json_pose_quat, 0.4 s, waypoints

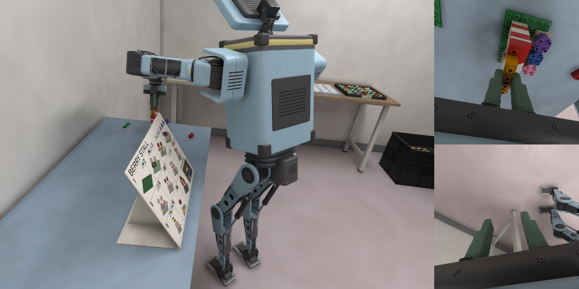R 424 -314 183, 1 0 -100, -99 -11 -1, 44. L 480 301 130, -21 18 -96, -62 -79 -1, 14. Base. Camera -782 911 681, 67 -57 -47, -61 -79 9
{"right": {"position": [0.424, -0.314, 0.183], "rotation": [0.003, -0.746, 0.665, -0.004], "gripper": 0.044}, "left": {"position": [0.480, 0.301, 0.130], "rotation": [0.049, -0.936, 0.323, 0.131], "gripper": 0.014}, "base": [0.000, 0.000, 0.000]}

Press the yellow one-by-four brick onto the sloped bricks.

{"right": {"position": [0.426, -0.314, 0.183]}, "left": {"position": [0.479, 0.301, 0.129], "rotation": [0.045, -0.936, 0.324, 0.131], "gripper": 0.027}}
